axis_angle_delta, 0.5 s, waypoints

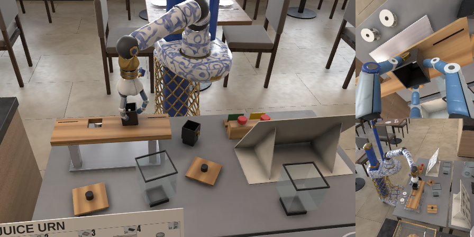R 451 -446 198, -1 -2 -100, 97 25 -1, 54, tips 0 -38 146, 24 15 144, -32 22 146. Base. Camera 1359 -664 891, -72 32 -62, 39 92 3

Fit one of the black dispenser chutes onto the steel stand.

position: 0.0 -0.1 -0.1; rotation: 0.16 -0.59 -0.79 0.4; gripper: 7.1; thumb: 0.0 -1.0 0.0; index: 1.2 0.7 0.1; middle: -0.9 0.4 0.0
